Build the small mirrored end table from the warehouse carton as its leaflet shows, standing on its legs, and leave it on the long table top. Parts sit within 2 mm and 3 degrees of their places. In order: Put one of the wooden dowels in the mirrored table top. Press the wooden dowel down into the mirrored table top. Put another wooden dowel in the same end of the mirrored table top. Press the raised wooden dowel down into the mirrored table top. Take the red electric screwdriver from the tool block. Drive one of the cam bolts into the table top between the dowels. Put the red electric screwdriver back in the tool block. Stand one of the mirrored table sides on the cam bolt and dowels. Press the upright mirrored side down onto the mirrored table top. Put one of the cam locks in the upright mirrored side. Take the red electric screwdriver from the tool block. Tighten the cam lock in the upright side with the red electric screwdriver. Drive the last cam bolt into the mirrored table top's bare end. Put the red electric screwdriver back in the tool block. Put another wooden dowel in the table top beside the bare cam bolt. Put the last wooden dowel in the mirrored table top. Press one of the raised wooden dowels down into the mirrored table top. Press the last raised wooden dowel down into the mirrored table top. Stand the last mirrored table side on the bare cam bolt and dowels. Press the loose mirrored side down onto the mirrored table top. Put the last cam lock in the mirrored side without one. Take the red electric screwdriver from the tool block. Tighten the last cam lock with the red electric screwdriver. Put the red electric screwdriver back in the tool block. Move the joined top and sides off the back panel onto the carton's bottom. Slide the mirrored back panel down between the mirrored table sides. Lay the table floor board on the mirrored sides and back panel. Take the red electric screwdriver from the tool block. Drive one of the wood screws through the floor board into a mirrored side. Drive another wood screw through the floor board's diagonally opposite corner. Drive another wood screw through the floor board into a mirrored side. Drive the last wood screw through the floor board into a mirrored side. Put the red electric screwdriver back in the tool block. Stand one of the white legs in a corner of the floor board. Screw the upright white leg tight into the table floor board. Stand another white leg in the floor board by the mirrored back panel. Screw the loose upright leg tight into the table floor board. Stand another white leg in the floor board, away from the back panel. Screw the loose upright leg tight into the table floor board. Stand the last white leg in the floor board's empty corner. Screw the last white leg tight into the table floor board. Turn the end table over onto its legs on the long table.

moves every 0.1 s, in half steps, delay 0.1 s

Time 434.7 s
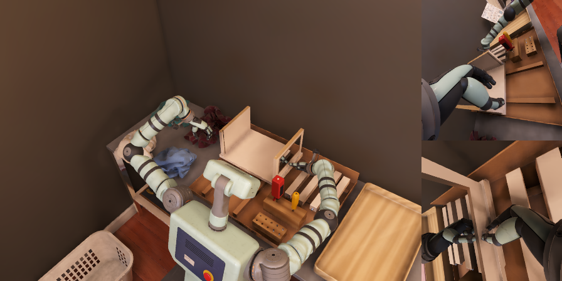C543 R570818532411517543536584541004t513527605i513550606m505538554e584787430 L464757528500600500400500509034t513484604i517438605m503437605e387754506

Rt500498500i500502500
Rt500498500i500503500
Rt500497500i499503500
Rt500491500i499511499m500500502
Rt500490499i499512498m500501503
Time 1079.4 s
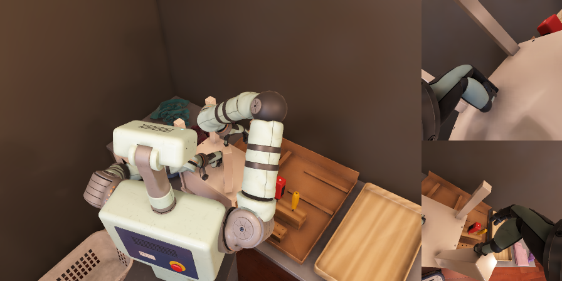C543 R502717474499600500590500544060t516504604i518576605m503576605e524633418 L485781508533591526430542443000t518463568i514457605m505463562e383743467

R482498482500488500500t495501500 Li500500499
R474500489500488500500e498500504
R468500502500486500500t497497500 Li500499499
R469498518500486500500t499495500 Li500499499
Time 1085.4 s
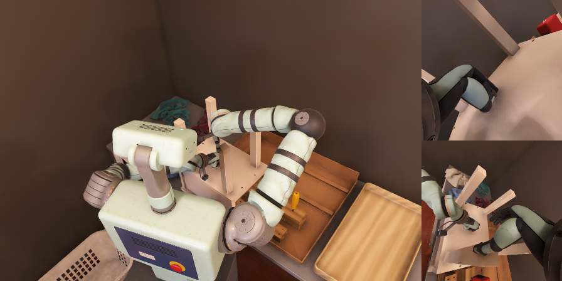C543 R483718479500600500479500598061t517502605i518576605m503576605e550651420 L485781507533591526430542443000t518463568i514456605m505463562e383742467

R525500526502484501500t497503500 Li500500499
R536500513500486500500t495502499 Li500500499
R538500495500486500500t494499499 Li500500499
R533500478502484501500t494495499 Li500500499
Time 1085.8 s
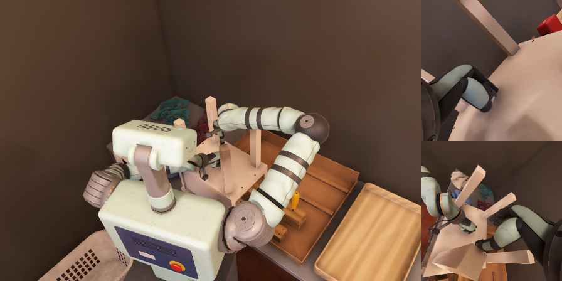C543 R488718483500600500469500595053t516510605i518576605m503576605e554655420 L485781507533591526430542443000t518463568i514457605m505463562e383742467

R518502464500484500500t496492499
R501500458499486502500t499491499
R483498462499486502500t501492500
R469498471500486500500t503494500 Li500498500
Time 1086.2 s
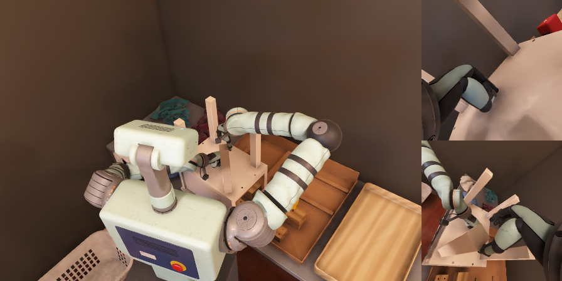C543 R491718476499600500458499591060t508504604i518576605m503576605e560657415 L485780508533591526430542443000t518463568i514458605m505463562e383742467

R462500488500486500500t504497500 Li500498500
R458500504500484500500t505500500 Li500498500
R465498521500484500500t504502501 Li500499499
R478498531500486500500t503504501 Li500499499
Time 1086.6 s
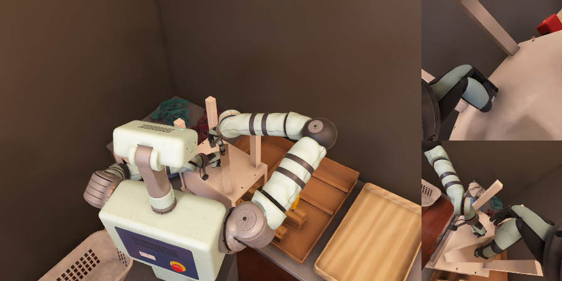C543 R482718474500600501447499585066t513498604i518576605m503576605e558657418 L485781507533591526430542443000t518463568i514457605m505463562e383742467

R496500536500486500500t500505501 Li500499499
R512500535500486500500t498506500 Li500500499
R527500527500486500500t495505500 Li500500499
R538500514500484500500t492502500 Li500501499
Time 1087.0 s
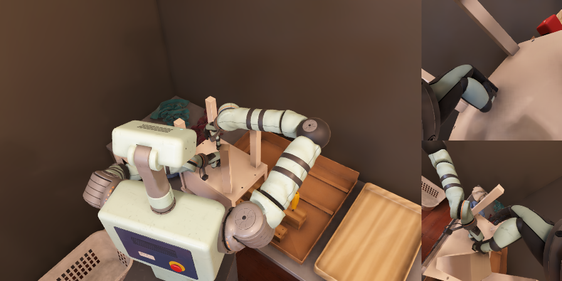C543 R481718480500600500439500579058t519505605i518576605m503576605e556661422 L485781507533591526430543443000t518463568i514456606m505463562e383742467

R543502494500484500500t491497500 Li500501499
R537502476501484503500t493493499 Li500501499
R521500461501484503500t497491499 Li500500499
R503498457500486500500t501492499 Li500499499
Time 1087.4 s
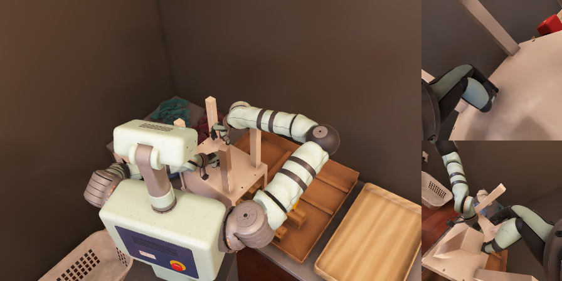C543 R488718479499600500430499571056t508507604i518576605m503576605e562665419 L485780508533591526430542443000t518463568i514458605m505463562e383742467

R483498462498486499500t503494500
R469500471500486500500t505497500
R462500486500486500500 Li500499500
R461498503500486500500t505502501
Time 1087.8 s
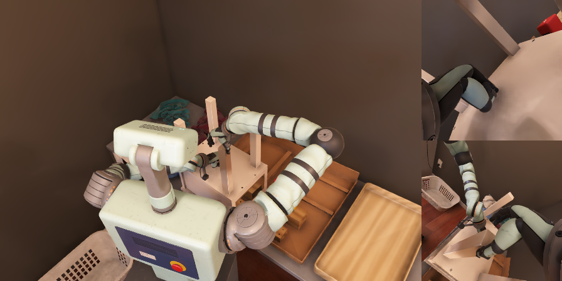C543 R484719471499600501422499563065t509498604i518576605m503576605e564665416 L485780508533591526430542443000t518463568i514458605m505463562e383742467

R466498519500484500500t504503501
R476498530500484500500t501505501 Li500499499
R494500535500486500500t498506500 Li500499499
R514500536500486500500t495506500 Li500500499
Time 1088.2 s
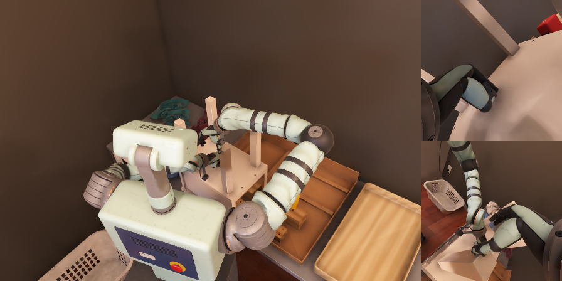C543 R477718474500600500416499554063t519501605i518576605m503576605e559667423 L485781507533591526430542443000t518463568i514456606m505463562e383742467

R530500526500484500500t493502500 Li500500499
R541502511499484502500t492498500 Li500501499
R544502493499486502500t494494499 Li500501499
R538502477500486500500t497491499 Li500501499
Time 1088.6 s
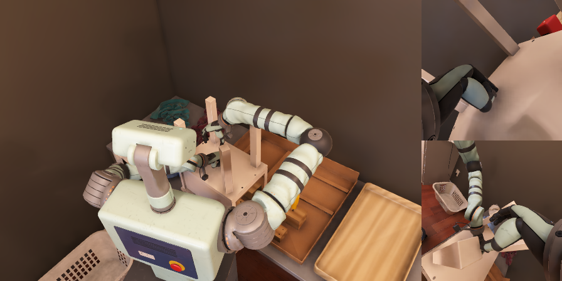C543 R482718479500600500410500544053t510510605i518576605m503576605e560672424 L485781507534591526430543443000t518463568i514457605m505463562e383742467

R522500464502484501500t501491499 Li500500499
R503500457500484500500t503493500 Li500499499
R485500459500486500500t504496500 Li500499499
R470498470500486500500t506499501e494492504
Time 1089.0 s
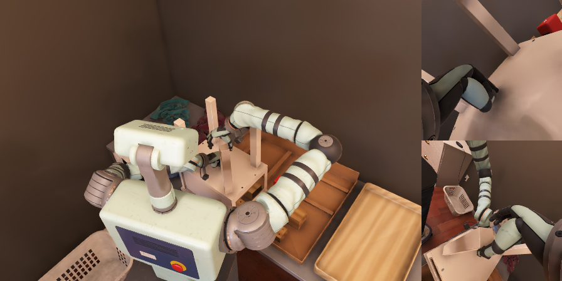C543 R486719471499600501406499533064t508499604i518576605m503576605e565675419 L485780508533591526430542443000t518463568i514458605m505463562e383742467

R462498486498486499500
R462498501498486499500t504504501 Li500499499
R469498518500486500500t502506501 Li500499499
R479498530500484500500t499507500 Li500499499
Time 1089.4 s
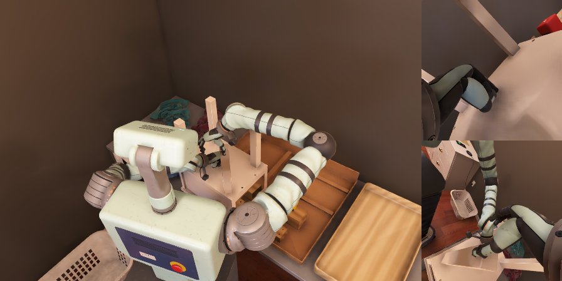C543 R479719468500600500403500523066t516497604i518576605m503576605e561674422 L485781507533591526430542443000t518463568i514457605m505463562e383743467

R496500536499484502500t496507500 Li500500499
R514500536499486502500t493503500 Li500500499
R531502527500486500500t491499500 Li500501499
R543502512502484501500t492495499 Li500501499
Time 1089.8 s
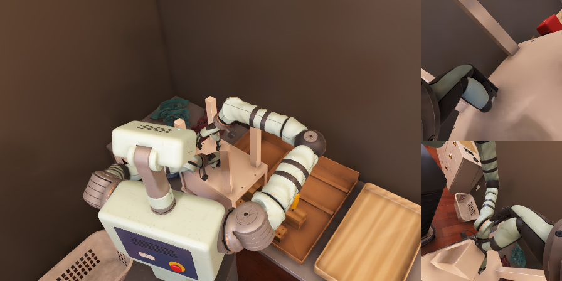C543 R478719475500600500401500510052t514511605i518576605m503576605e557678428 L485781507534591526430543443000t518463568i514456606m505463562e383743467

R544502493502484501500t496492499 Li500501499
R539502475500486500500t500491499 Li500501499
R523500462500486500500t502492500 Li500500499
R505498458500486500500t504495500 Li500500499
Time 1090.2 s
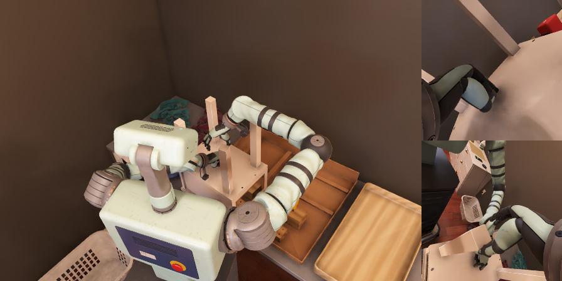C543 R486719472499600501400499500060t507503603i518576605m503576605e560680425 L485780508533591526430542443000t518463568i514458605m505463562e383742467

R487498462500486500500t506498501 Li500499499
R475498470498486499500t506501501 Li500499499
R476498481498490499500t505503501 Li500499499
R483498494500494500500t503505501 Li500499499
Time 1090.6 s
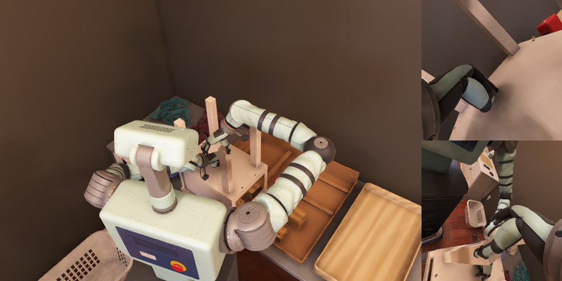C543 R482719464500600501401500489066t514497604i518576605m503576605e561680424 L485780508533591526430542443000t518463568i514458605m505463562e383742467

Rt501506501 Li500499499
R498498499t500506500 Li500499499
R499500484t498506500 Li500500499
R507500477t498505500 Li500499499
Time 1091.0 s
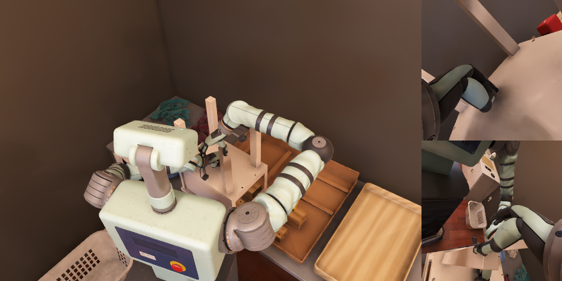C543 R481719463500600501401500488062t515502605i518576605m503576605e561680424 L485780508533591526430542443000t518463568i514457605m505463562e383743467

R532498494t498501500 Li500499499
R551498519t499499500e519500480 Li500500499
R545498545 Li500500499
R527500558 Li500500499
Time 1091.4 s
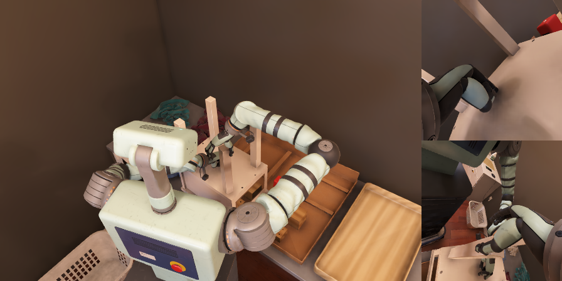C543 R490719465499600501401499488060t513504604i518576605m503576605e564681421 L485781507533591527430542443000t518463568i514457605m505463562e383742467

R508504538498500499500 Li500500499
R498508513
R497514501 Li500499499
R500516500 Li500499499
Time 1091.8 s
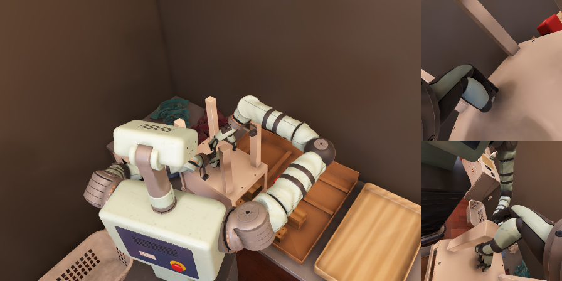C543 R490721470499600500401499488060t513503604i518576605m503576605e563682423 L485781508533591526430542443000t518463568i514457605m505463562e383742467

R500510500 Li500499499
Li500500499
Li500500499
Li500499499
Rt499504500i500497500m500496500 Li500499499
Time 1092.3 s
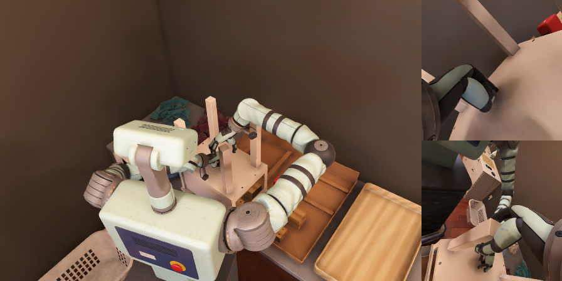C543 R490723470500600500401500488060t513503604i518576605m503576605e563684423 L485781508533591526430542443000t518463568i514457605m505463562e383742467

Rt499505500i500495500m500495500 Li500500499
Ri500495500m500495500 Li500500499
Rt500505500i500495500m500495500 Li500500499
Rt500504500i500495500m500495500 Li500500499
Rt500504500i500495500m500495500 Li500499499
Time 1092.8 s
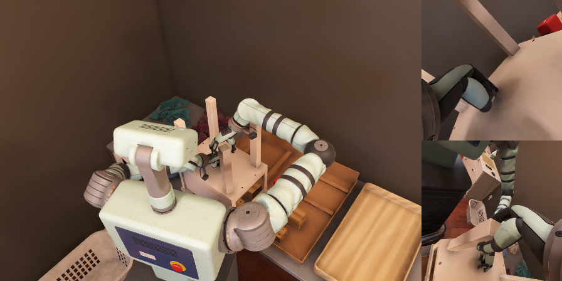C543 R490723470500600500401500488048t513509605i518569605m503570605e563683423 L485781508533591526430542443000t518463568i514457605m505463562e383742467

Rt500504500i500495500m500495500 Li500499499
Rt500504500i500495500m500495500 Li500499499
Rt500504500i500495500m500501500 Li500500499
Rt500504500i500495500m500501500 Li500500499
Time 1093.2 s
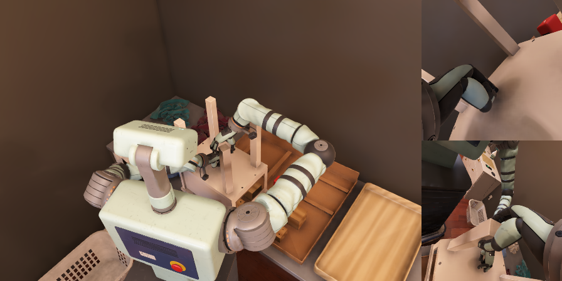C543 R490723470500600500401500488039t513513605i518564605m503566605e563683423 L485781508533591526430542443000t518463568i514457605m505463562e383742467

Rt500499500i500495500 Li500500499
Ri500495500 Li500500499
Rt501513498i500492498m500495499 Li500500499
Rt503533489i499480493m500488497 Li500500499
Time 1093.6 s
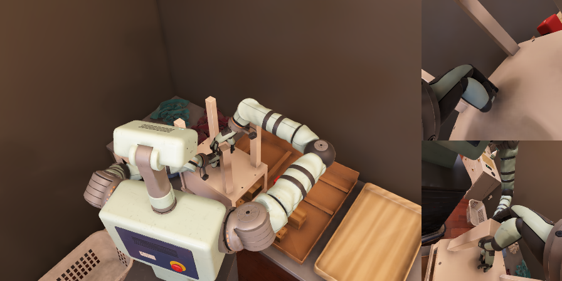C543 R490723470500600500401500488037t512513605i518560606m503567605e563683423 L485781508533591526430542443000t518463568i514457605m505463562e383742467

Rt503535488i499479492m500488497 Li500500499
Rt504536486i499477491m501488497 Li500500499
Rt504537484i499475489m501488496 Li500500499
Rt505539483i499472489m501485496 Li500500499
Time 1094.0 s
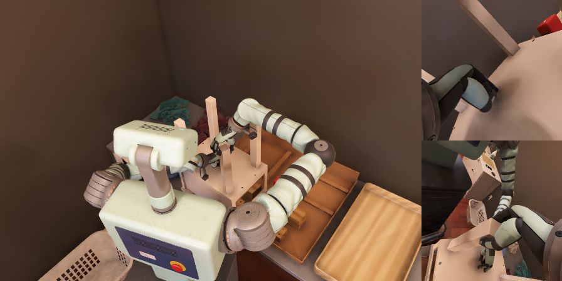C543 R490723470500600500401500488031t512518604i517559605m503564605e563684423 L485781508533591526430542443000t518463568i514457605m505463562e383742467

Ri502471488m500487496 Li500500499
R501496503500506500500t504545476i504467484m501486496 Li500500499
R501498503500526500500t502539482i500472488m500488497 Li500500499
R501498503500546500500i500472488 Li500500499
